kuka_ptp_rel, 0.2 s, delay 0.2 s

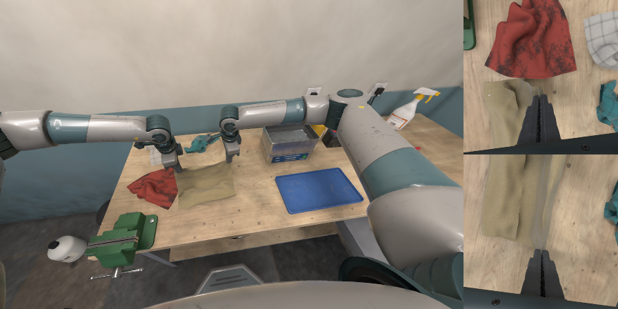R joints 85 24 -99 103 75 -78 -17, 603 -63 1011, 14 1 -99, 98 14 14, 3. L joints 92 36 -108 114 -104 73 -1, 573 166 1016, 13 2 -99, 98 15 13, 2. Torso joints 854. Base. Head -8 48. Camera 135 -10 1577, 66 -9 -75, -14 -99 0

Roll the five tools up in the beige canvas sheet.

R: PTP_REL {A1 0.25, A2 1.07, A3 0.03, A4 4.25, A5 -1.62, A6 -0.81, A7 3.30}
R: GRIP(3.6)
L: PTP_REL {A1 0.34, A2 0.17, A3 0.04, A4 4.14, A5 -2.13, A6 1.57, A7 4.10}
L: GRIP(0.0)
